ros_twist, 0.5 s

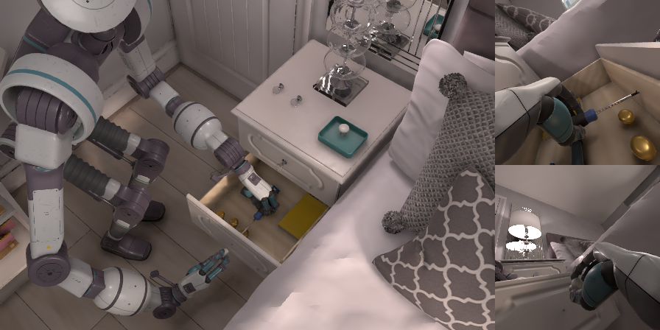R 487 -210 400, 48 87 -6, 59 -27 76, 20, tips 22 37 153, 35 76 154, 9 79 154. L 589 22 374, 23 -11 -97, -88 39 -26, 25, tips 21 -33 153, 33 -77 154, 9 -80 154. Base. Camera 793 -895 2018, -15 55 -82, 97 23 -3

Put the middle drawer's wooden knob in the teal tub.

right_twist: {linear: {x: 0.033, y: -0.014, z: 0.129}, angular: {x: 0.07, y: 0.68, z: -0.17}}
right_gripper: {position: 0.005}
right_thumb: {thumb_x: 0.000, thumb_y: 0.000, thumb_z: 0.000}
right_index: {index_x: 0.000, index_y: 0.000, index_z: 0.000}
right_middle: {middle_x: 0.000, middle_y: 0.000, middle_z: 0.000}
left_twist: {linear: {x: 0.000, y: 0.000, z: 0.000}, angular: {x: 0.00, y: 0.00, z: 0.00}}
left_gripper: {position: 0.010}
left_thumb: {thumb_x: 0.000, thumb_y: 0.000, thumb_z: 0.000}
left_index: {index_x: 0.000, index_y: 0.000, index_z: 0.000}
left_middle: {middle_x: 0.000, middle_y: 0.000, middle_z: 0.000}
cmd_vel: {linear: {x: 0.000, y: 0.000}, angular: {z: 0.000}}
